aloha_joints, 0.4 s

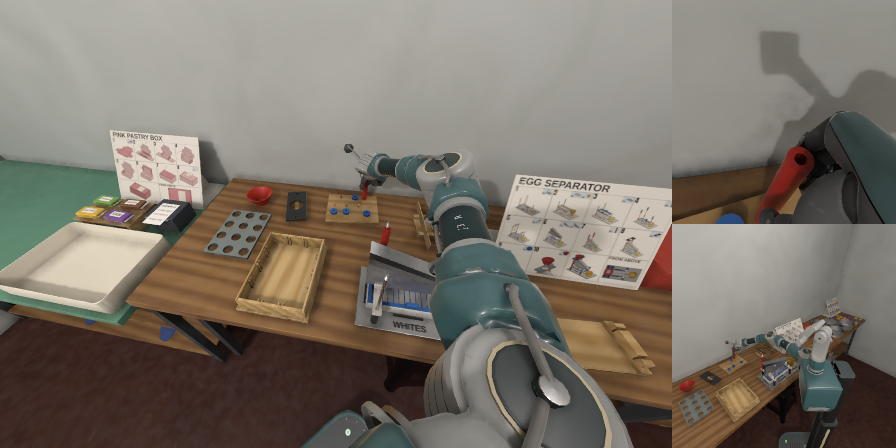R joints 87 52 -120 46 -113 43 -77, 676 -589 84, 34 4 -94, 19 -98 3, 16, tips 15 25 124, 15 68 126, 7 44 74, -10 40 66, -22 40 59. Torso joints 743. Base. Head -35 45. Camera 121 -53 626, 58 -40 -71, -57 -82 0
[1.525, 0.903, -2.094, 0.798, -1.975, 0.742, -1.342, 0.16, 0.015, 0.025, 0.124, 0.015, 0.068, 0.126, 0.007, 0.044, 0.074, -0.010, 0.040, 0.066, -0.022, 0.040, 0.059, 0.743, 0.000, 0.000, 0.000, -0.611, 0.786]

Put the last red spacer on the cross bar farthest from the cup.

[1.525, 0.903, -2.094, 0.798, -1.975, 0.742, -1.342, 0.06, 0.015, 0.032, 0.124, 0.016, 0.059, 0.126, 0.007, 0.044, 0.074, -0.010, 0.040, 0.066, -0.021, 0.040, 0.059, 0.743, 0.000, 0.000, 0.000, -0.610, 0.786]
